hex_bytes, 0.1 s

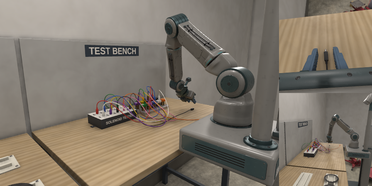R 349 311 1242, 57 61 55, 69 1 -72, 34. Base. Camera 377, 0 20 98, 100 1 0

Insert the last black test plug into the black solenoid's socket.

7EC7F580882181F804B15800800800
